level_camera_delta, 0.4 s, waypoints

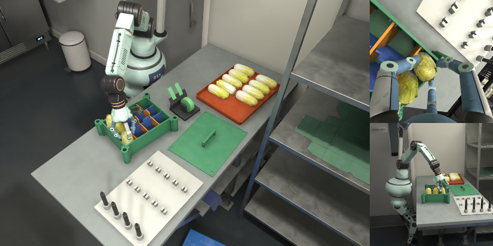R -256 1029 856, 15 94 -31, -55 -18 -82, 44, tips 0 -34 146, 18 10 143, -29 19 147. Base. Camera 1152, 0 74 67, 100 -1 0

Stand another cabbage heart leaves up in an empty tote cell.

R500502500500500500519t500492500i513508502m493502499 B500500500
